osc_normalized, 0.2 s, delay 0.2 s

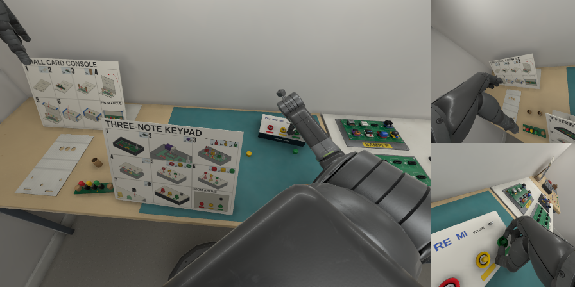R 272 -633 39, 1 -1 -100, -39 -92 0, 11, tips 17 28 107, 18 64 108, 7 45 63, -10 43 56, -22 42 51. L 602 59 467, 0 0 -100, -100 0 0, 96, tips 15 12 123, 21 -106 124, 4 -106 125, -13 -107 122, -28 -104 102. Base. Head -35 52. Camera 55 -46 643, 50 -35 -79, -57 -82 0

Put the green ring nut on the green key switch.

[0.001, -0.007, -0.003, 0.003, 0.013, 0.584, 0.70, 0.000, -0.018, 0.001, -0.001, 0.017, 0.002, 0.000, 0.000, 0.000, 0.000, 0.000, 0.000, 0.000, 0.000, 0.000, 0.000, 0.000, 0.000, 0.000, 0.000, 0.000, -1.00, 0.000, 0.000, 0.000, 0.000, 0.000, 0.000, 0.000, 0.000, 0.000, 0.000, 0.000, 0.000, 0.000, 0.000, 0.000, 0.000, 0.000, 0.000, 0.000, 0.000]
